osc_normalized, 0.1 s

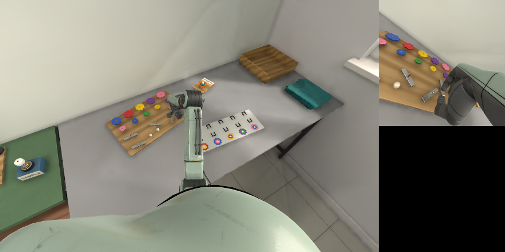R 594 331 60, 5 7 -100, 61 79 8, 5, tips 22 39 129, 24 74 130, 8 52 89, -13 49 80. Base. Head 24 54. Camera 97 30 741, 54 24 -81, 41 -91 0

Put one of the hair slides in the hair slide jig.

[-0.006, 0.025, -0.034, 0.000, 0.000, 0.000, 0.91, 0.000, 0.000, 0.000, 0.000, 0.000, 0.000, 0.000, 0.000, 0.000, 0.000, 0.000, 0.000, 0.000, 0.000, 0.000, 0.000, 0.000]
